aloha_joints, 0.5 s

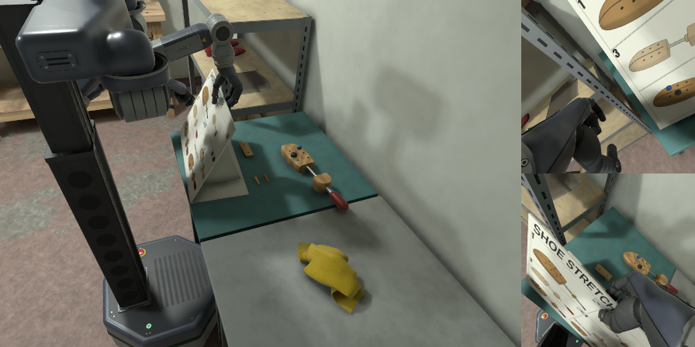R joints -96 80 75 99 -78 -99 -5, 313 85 1039, -49 0 -87, 86 10 -49, 10, tips 16 34 124, 22 60 125, 7 58 125, -12 55 122, -28 57 110. L joints -10 -45 59 122 61 -64 -42, 220 388 866, 0 1 -100, -100 0 0, 27, tips 16 -17 107, 16 -76 107, 6 -43 74, -10 -40 66, -21 -39 59. Torso joints 624. Base. Camera 89 -847 1556, 29 70 -65, 94 -35 4
[-0.169, -0.786, 1.026, 2.127, 1.057, -1.123, -0.731, 0.28, 0.016, -0.017, 0.107, 0.016, -0.076, 0.107, 0.006, -0.043, 0.074, -0.010, -0.040, 0.066, -0.021, -0.039, 0.059, -1.671, 1.389, 1.301, 1.729, -1.364, -1.735, -0.085, 0.11, 0.016, 0.034, 0.124, 0.022, 0.060, 0.125, 0.007, 0.058, 0.125, -0.012, 0.055, 0.122, -0.028, 0.057, 0.110, 0.624, 0.000, 0.000, 0.000]

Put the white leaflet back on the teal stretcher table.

[-0.170, -0.786, 1.026, 2.126, 1.057, -1.123, -0.731, 0.28, 0.016, -0.018, 0.107, 0.017, -0.077, 0.107, 0.006, -0.043, 0.074, -0.010, -0.040, 0.066, -0.021, -0.039, 0.059, -1.670, 1.389, 1.301, 1.728, -1.364, -1.735, -0.085, 0.51, 0.015, 0.014, 0.124, 0.021, 0.079, 0.125, 0.004, 0.079, 0.125, -0.012, 0.079, 0.122, -0.028, 0.082, 0.109, 0.624, 0.000, 0.000, 0.000]
